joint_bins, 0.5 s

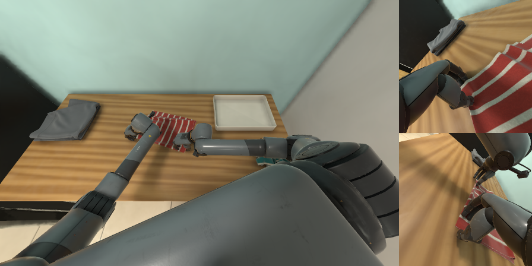R joints 16 46 -60 112 26 -41 16, 444 -58 817, 2 3 -100, 63 78 4, 35, tips 16 19 124, 26 70 124, 6 70 124, -15 69 121. L joints 29 12 -42 68 -8 -85 96, 613 150 817, -1 -1 -100, -62 -78 2, 36, tips 17 -21 124, 26 -73 125, 6 -74 125, -15 -73 121. Torso joints 747. Base. Head -22 58. Camera 112 -26 1487, 49 -20 -85, -38 -93 0

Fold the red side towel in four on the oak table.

131 124 127 124 129 126 128 53 129 131 128 127 122 128 128 121 128 129 120 128 126 126 127 131 126 125 129 49 128 122 128 127 135 128 128 134 128 129 134 128 128 128 128 128 128 128
